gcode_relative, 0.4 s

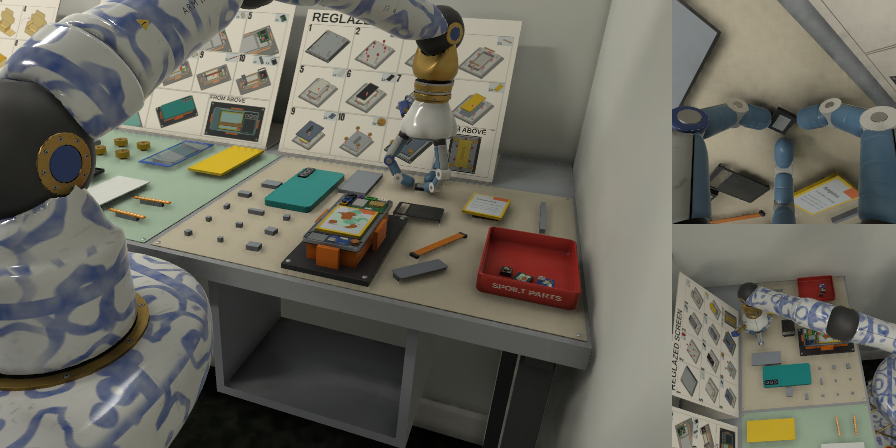R 652 -112 4, 0 0 -100, 37 -93 0, 27, tips 0 -21 133, 18 10 133, -19 11 133. Base. Camera -152 -419 324, 78 46 -42, 52 -85 3

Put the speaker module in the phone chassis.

G91 G1 X0.0 Y0.0 Z-1.5 A0.0 B0.0 C0.0 S20.0
M100 (thumb) 0.0 4.7 0.0
M100 (index) -4.1 -2.1 0.1
M100 (middle) 4.3 -2.1 0.1
